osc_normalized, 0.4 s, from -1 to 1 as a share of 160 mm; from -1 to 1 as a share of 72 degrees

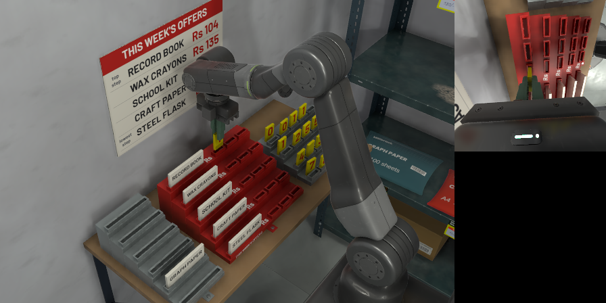R 600 -87 195, -1 0 -100, -100 2 1, 7. Base. Camera -133 760 1129, 48 -58 -67, -77 -64 0

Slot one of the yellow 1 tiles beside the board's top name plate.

[0.006, -0.002, -0.049, 0.004, -0.005, 0.014, 1.00, 0.000, 0.000, 0.000]
